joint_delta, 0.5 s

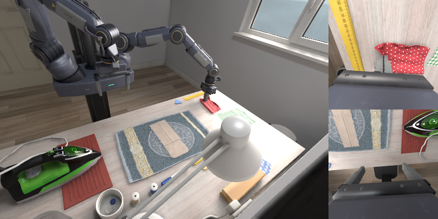R joints -31 39 3 89 -21 64 44, 446 9 257, 0 0 -100, 0 -100 0, 110. L joints 43 60 -17 51 5 52 31, 446 644 13, 5 0 -100, 99 -11 5, 2. Torso joints 531. Camera 1049 -140 641, -63 45 -63, 52 85 8

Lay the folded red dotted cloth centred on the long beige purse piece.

R500499500501500500500500 L484453494517495533505499
